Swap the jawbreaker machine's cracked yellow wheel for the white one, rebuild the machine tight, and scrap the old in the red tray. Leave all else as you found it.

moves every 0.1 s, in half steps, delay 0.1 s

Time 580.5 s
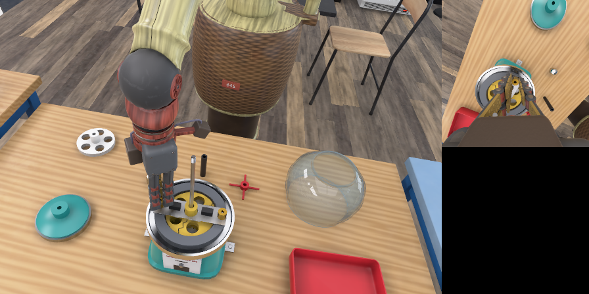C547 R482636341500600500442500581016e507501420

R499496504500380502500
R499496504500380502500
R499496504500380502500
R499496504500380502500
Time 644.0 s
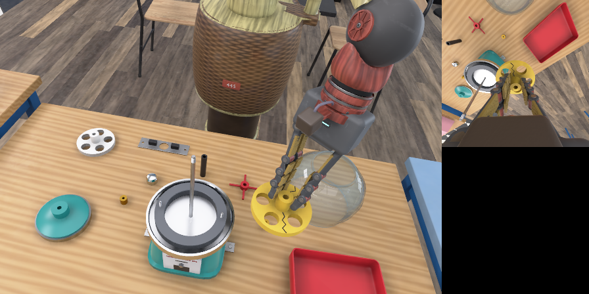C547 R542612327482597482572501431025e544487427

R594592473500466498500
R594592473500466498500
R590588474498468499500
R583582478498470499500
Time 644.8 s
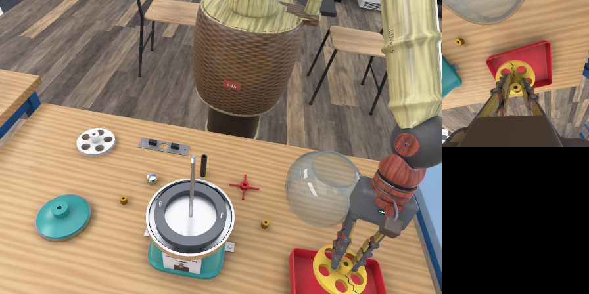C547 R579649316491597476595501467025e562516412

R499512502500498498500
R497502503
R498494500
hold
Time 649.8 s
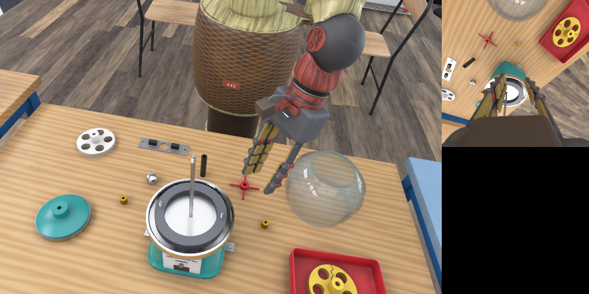C547 R530622349478597486549499413045e539483435

R387496577502542500500
R386500573502542500500
R383504569502542501500
R383518569502542501500
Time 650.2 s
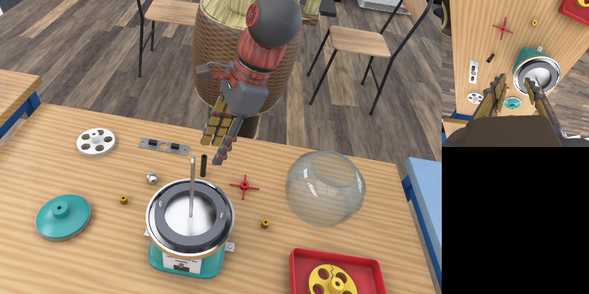C547 R503622367476597495517499401045e526478442

R384528567500542502500
R386536564500542502500
R386540564500542502500
R388546564500542502500
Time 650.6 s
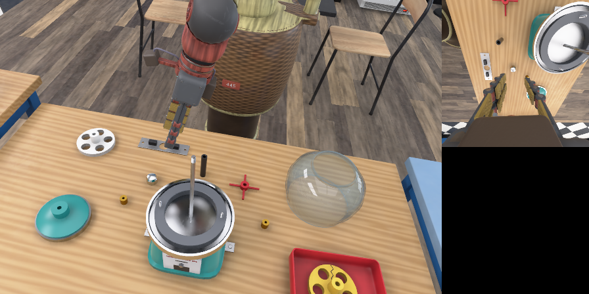C547 R480628380475597503487500401045e514481442

R388548566500540502500
R388548564500540502500
R390548564500542502500
R390550564500542502500
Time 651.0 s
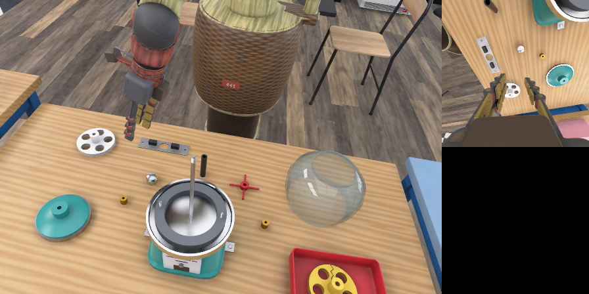C547 R457638393477597511459500409045e499488441

R392548563500540502500
R397546560500538502500
R406542553500536502500
R428544544499528502500
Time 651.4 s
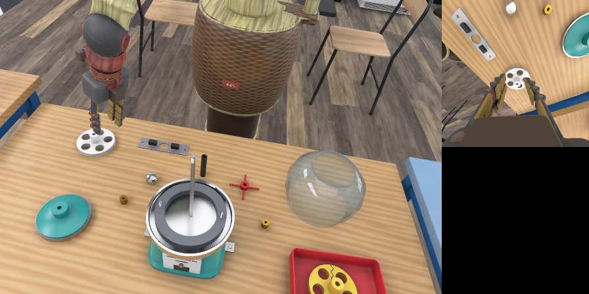C547 R435649405482597517434501425045e483498442

R450544531499520502500
R476540518500510502500
R491530506
R500516502500500502500
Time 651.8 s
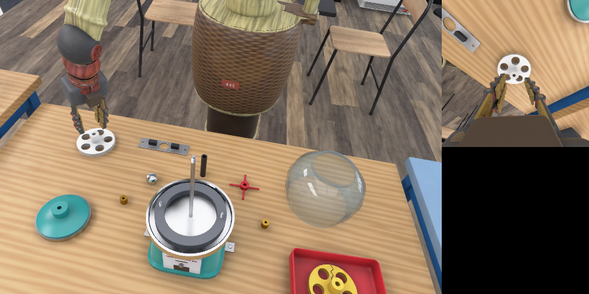C547 R425658410484597519425501433045e477505442

hold
hold
R502496500
hold
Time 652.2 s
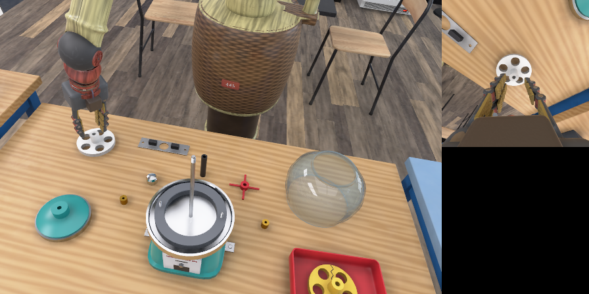C547 R425659411483597519425500433045e477505441

hold
hold
hold
R504496501
hold
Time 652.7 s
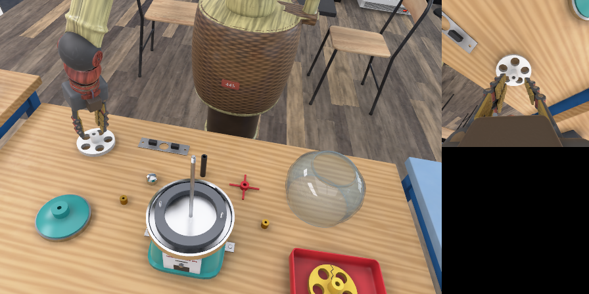C547 R425659410483597519426500433045e477506441

R504498501
hold
hold
hold
R507500502
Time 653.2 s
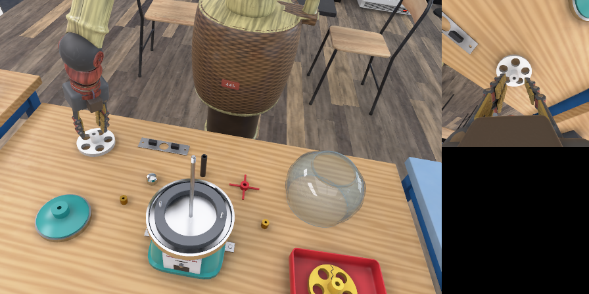C547 R426659410483597519426500433045e477506441

R511508502
R511522502
R507532502500500502477
R503528503
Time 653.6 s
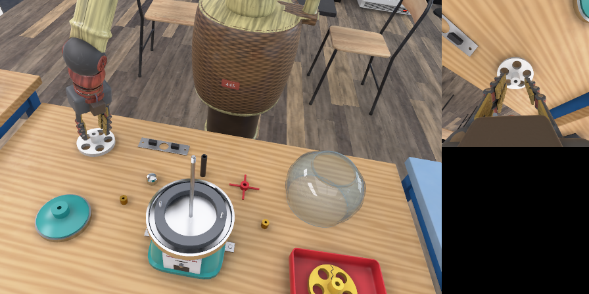C547 R427664410483597519426500433045e476509439

R502518501500500500473
R500506500
Re505512503
hold
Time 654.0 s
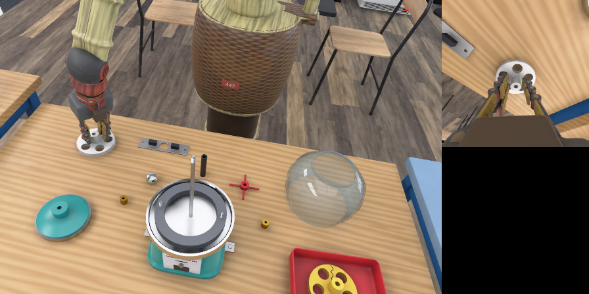C547 R427667410483597519425500433025e476511439

hold
hold
R502496501500500500492
hold
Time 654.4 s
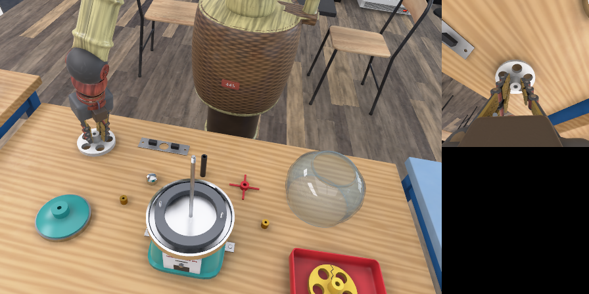C547 R427667410483597519425500433025e476511439

R502494501
R502484501
R504470499
R512450491500498500500
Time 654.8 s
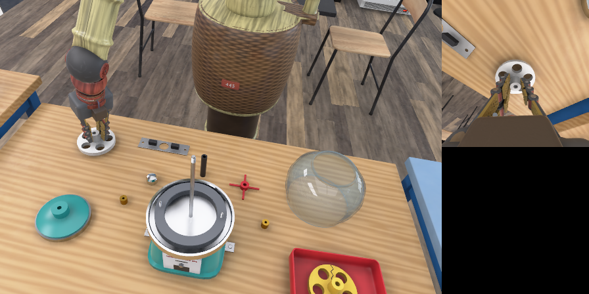C547 R427664410483597519426500433024e477509440

R524434482500494500500
R540420462500490500500
R557416447500484500500
R567412435500482500500
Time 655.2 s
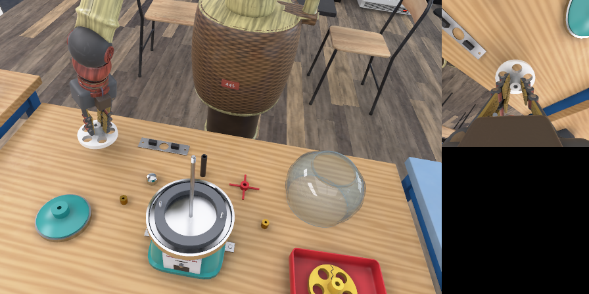C547 R435650403481597518431499428024e486498441

R572410431500480500500
R574408431502480500500
R574408431501480498500
R576408430500480498500
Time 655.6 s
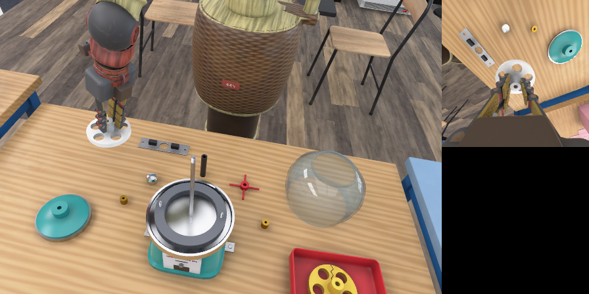C547 R450631388478596515442500419024e499488441

R573408429500478498500
R573408429500478498500
R573408429500480498500
R573408429500480500500
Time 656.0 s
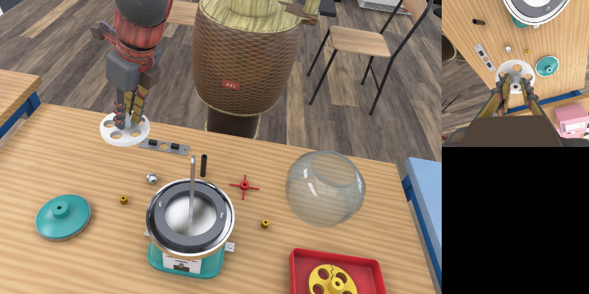C547 R463615375477597512453500411024e508481442

R572408431500480500500
R572408431500480498500
R572410431500478498500
R571414429500478500500
